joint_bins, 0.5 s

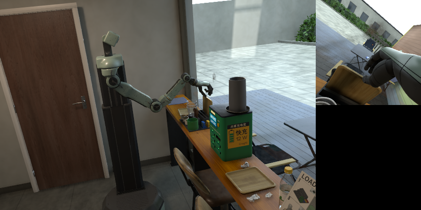R joints -92 44 87 -1 -77 3, 37 778 236, -3 30 -95, 1 95 30, 18, tips 19 38 149, 30 75 150, 8 75 150, -13 49 79. Torso joints 672. Base. Camera 2092 13 881, -94 15 -31, 19 98 -11

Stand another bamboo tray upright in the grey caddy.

120 113 164 117 100 136 48 128 127 129 128 128 128 128 130 128 128 128 128 128 128 128 128
